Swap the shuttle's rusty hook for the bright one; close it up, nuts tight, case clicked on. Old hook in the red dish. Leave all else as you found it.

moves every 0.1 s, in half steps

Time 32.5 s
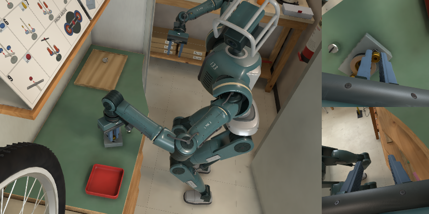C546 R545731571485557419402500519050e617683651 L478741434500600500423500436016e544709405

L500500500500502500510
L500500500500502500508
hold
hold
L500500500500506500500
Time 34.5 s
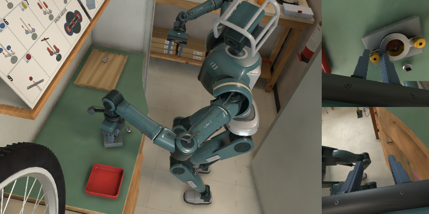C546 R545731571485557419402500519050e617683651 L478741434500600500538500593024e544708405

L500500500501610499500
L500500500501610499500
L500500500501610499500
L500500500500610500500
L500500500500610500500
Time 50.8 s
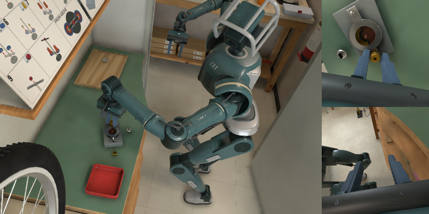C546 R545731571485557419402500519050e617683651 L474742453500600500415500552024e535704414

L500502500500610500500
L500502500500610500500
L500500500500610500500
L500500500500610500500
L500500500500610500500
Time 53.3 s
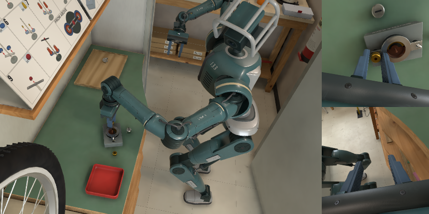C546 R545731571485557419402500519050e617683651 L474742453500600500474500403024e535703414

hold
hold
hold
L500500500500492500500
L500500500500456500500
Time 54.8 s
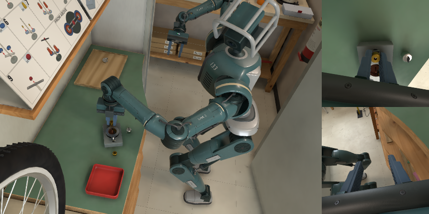C546 R545731571485557419402500519050e617683650 L474742453500600500600500504016e535703414

L500500503499392501500
L499500501499390501500
L499500501499388501500
L499500501500388503500
L499500501500390503500
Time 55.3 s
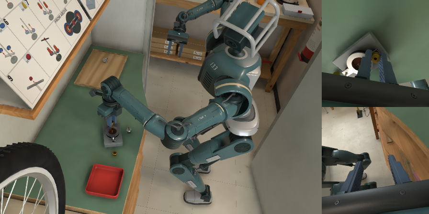C546 R545731571485557419402500519050e617683650 L474742453500600500553500585016e535704414

L499500501499390501500
L499500501499392501500
L499500501499390501500
L499500501499390501500e499496501
L499500501499390501500
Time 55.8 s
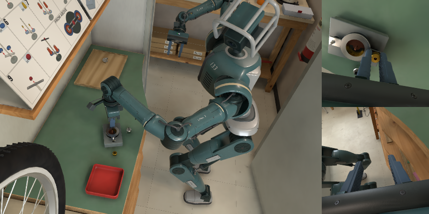C546 R545731571485557419402500519050e617683650 L474742453501600500468500595016e535704414

L499500501499388501500
L500500500499390501500
L500500500499390501500
L500500500499390501500
L500500500499388501500
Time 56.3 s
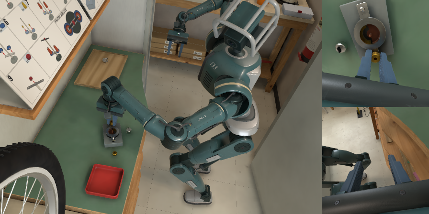C546 R545731571485557419402500519050e617683651 L474742453500600500401500516016e535705414

Re500502500 L500500500499390501500e499494501
L500500500500396500500
L500500500500434500500
L500500500500474500500
hold
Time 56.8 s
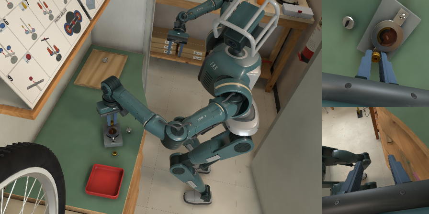C546 R545731571485557419402500519050e617683651 L474742453500600500413500450016e535704414

hold
L500500500500500500510
L500500500500500500508
hold
hold
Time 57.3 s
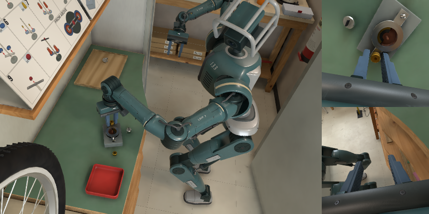C546 R545731571485557419402500519050e617683651 L474742453500600500414500449024e535704414

L500500500500508500500
L500500500500544500500
L500500500500584500500
L500500500500604500500
L500500500500610500500
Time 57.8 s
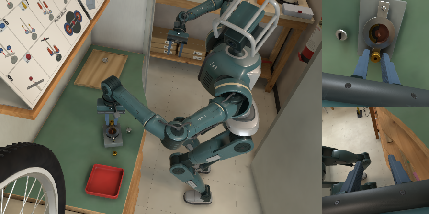C546 R545731571485557419402500519050e617683651 L474742453500600500400500496024e535704414

L500500500500610500500
L500500500499612499500
L500500500499610499500
L500500500501610499500
L500500500501610499500
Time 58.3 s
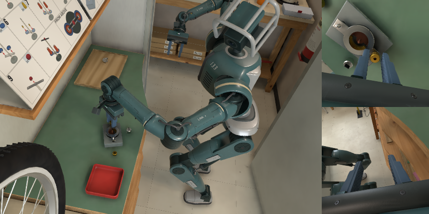C546 R545731571485557419402500519050e617683651 L474742454500600500441500581024e535704414

L500500500501610499500
L500500500500610500500
L500500500500608500500
L500500500500610500500
L500500500501610499500
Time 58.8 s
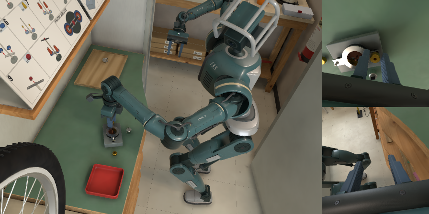C546 R545731571485557419402500519050e617683651 L474742453500600500534500594024e535704414

L500500500501612499500
L500500500500610500500
L500500500500610500500
L500500500500610500500
L500500500501612499500
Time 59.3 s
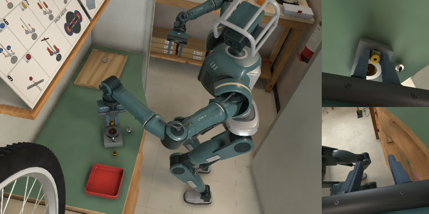C546 R545731571485557419402500519050e617683651 L474742453500600500594500533024e535704414

Re500500500 L500500500501610499500e501492499
L500500500501610499500
L500498500500610500500
L500500500500612500500
L500500500500610500500
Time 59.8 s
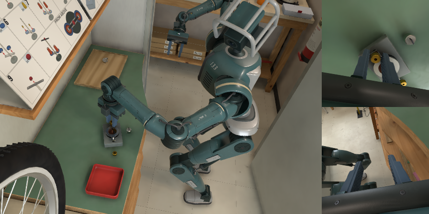C546 R545731571485557419402500519050e617683651 L474741454500600500573500432024e535703414

L500500500499610499500
L500500500499610499500
L500500500501610499500
L500500500501602499500
L501500499500568500500
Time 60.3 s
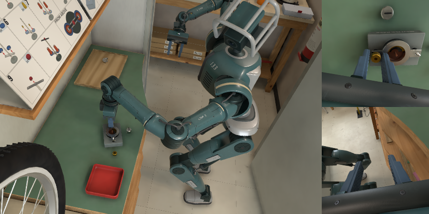C546 R545731571485557419402500519050e617683651 L474741454500600500495500400024e535703414

L500500500
L500500500500504500500
L500500500500500500476
hold
hold
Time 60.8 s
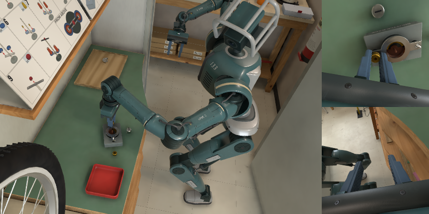C546 R544731571485557419402500519050e617683651 L474741453500600500475500403016e535703414

hold
L500500500500492500500
L500500500500456500500
L500500500500416500500
L500500500500396500500
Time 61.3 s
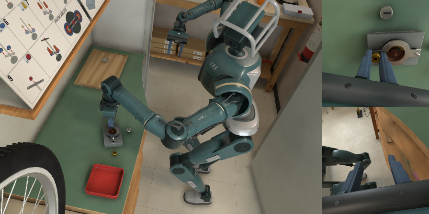C546 R545731571485557419402500519050e617683651 L474741453500600500504500400016e535704414

L500500500500390500500
L500500500499390501500
L500500500499390501500e499496501
L500500500499388501500
L500500500499390501500
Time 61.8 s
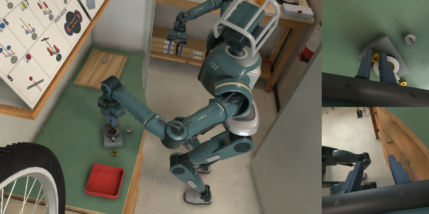C546 R545731571485557419402500519050e617683651 L474741453500600500585500448016e535704414

L500500500499390501500
L499500501499390501500
L499500501499390501500
Re499500499 L499500501499390501500e500496500
L500500500499390501500
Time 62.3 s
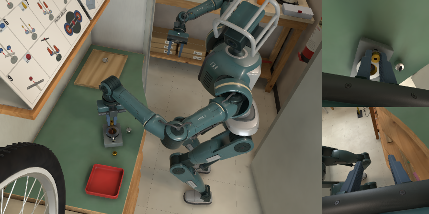C546 R545731571485557419402500519050e617683651 L474741453500600500595500532016e535704414

L500500500499388501500
L499500501499390501500
L499500501499390501500
L499500501499390501500
L499500501499388501500
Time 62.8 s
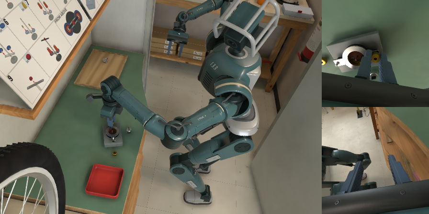C546 R545731571485557419402500519050e617683650 L474741453501600500517500599016e535704414

L499500501499388501500
L499500501499390501500e501498499
L500500500499388501500
L500500500499390501500
L500500500499390501500
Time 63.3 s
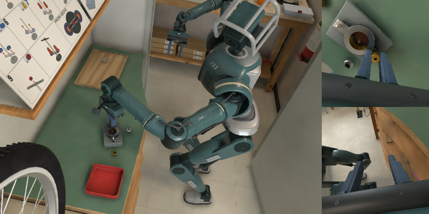C546 R545731571485557419402500519050e617682651 L474741453500600501427500568016e535704414

L499500501499390501500
L499500501497392500500
Re501500499 L500500500497390500500e499494501
L500500500499390501500
L500500500499396501500
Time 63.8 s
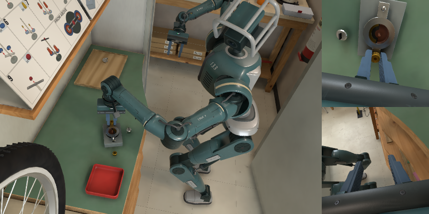C546 R545731571485557419402500519050e617682650 L474741453500600500401500487016e535704414

L500500500500434500500
L500500500500474500500
hold
hold
L500500500500500500510
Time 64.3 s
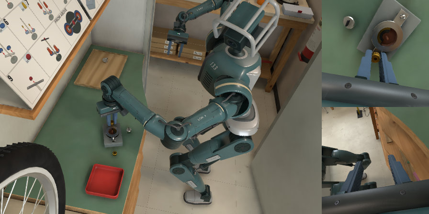C546 R545731571485557419402500519050e617682650 L474741453500600500414500449016e535704414

L500500500500500500508
hold
hold
L500500500500508500500
L500500500500544500500
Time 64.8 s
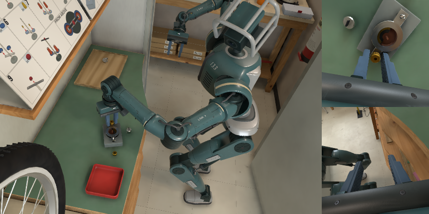C546 R545731571485557419402500519050e617682650 L474741453500600500413500451024e535704414

L500500500500584500500
L500500500500606500500
L500500500501610499500
L500500500501610499500
L500500500500610500500
